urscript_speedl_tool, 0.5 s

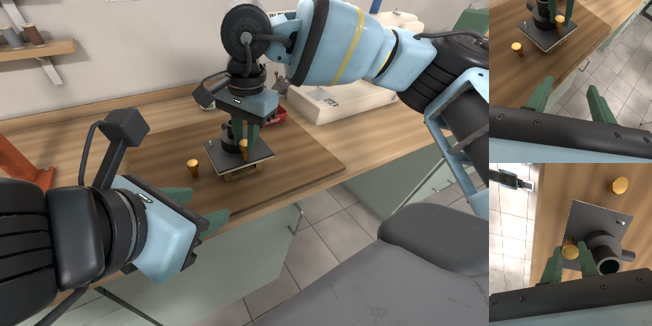R 1 284 350, -1 100 0, -79 0 61, 25. L -58 248 166, 39 68 62, 84 1 -54, 56. Base. Head -29 45. Camera 1310, 0 70 71, 100 0 0

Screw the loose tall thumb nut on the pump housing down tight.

speedl(in_tool([0.001, 0.000, 0.000, 0.00, 0.00, 2.09]), a=5) # right
rq_move(209) # right
speedl(in_tool([0.000, 0.000, 0.000, 0.00, 0.00, 0.00]), a=5) # left
rq_move(125) # left
set_base([0.000, 0.000, 0.000])
set_head([0.00, 0.00])
